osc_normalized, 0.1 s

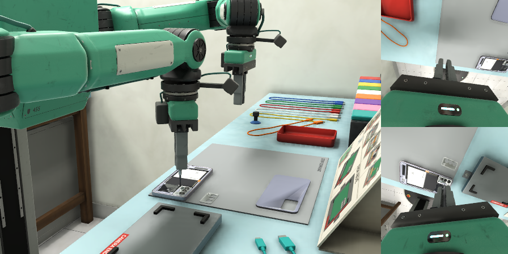R 500 -105 68, 0 0 -100, 52 -85 0, 8. L 520 198 132, -1 0 -100, -1 -100 0, 8. Base. Camera 807 -786 337, -38 89 -26, 92 39 0

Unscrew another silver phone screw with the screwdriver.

[0.000, 0.000, 0.000, -0.008, -0.002, -0.339, 1.00, 0.000, 0.000, 0.000, 0.000, 0.000, 0.000, 0.83, 0.000, 0.000, 0.000]
